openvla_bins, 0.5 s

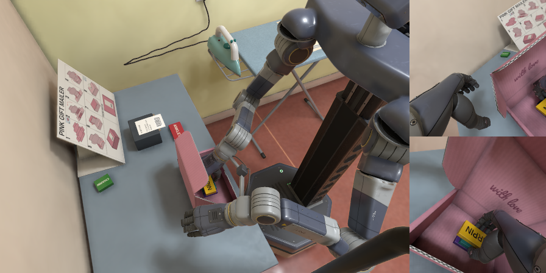R 11 168 990, 3 58 81, -94 30 -18, 46, tips 15 16 124, 21 77 125, 4 78 125, -13 77 122, -28 75 109. L -6 241 782, -17 45 88, 98 -2 20, 75, tips 14 -2 125, 21 -92 125, 4 -92 125, -13 -92 122, -27 -90 109. Base. Camera 954, -3 -58 -81

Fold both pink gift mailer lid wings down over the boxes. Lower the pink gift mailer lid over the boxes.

138 60 118 128 128 128 82 128 134 128 128 122 128 128 120 127 128 124 128 128 125 128 138 123 130 154 143 117 94 129 113 128 128 146 128 128 145 128 128 146 128 128 143 129 128 128 128
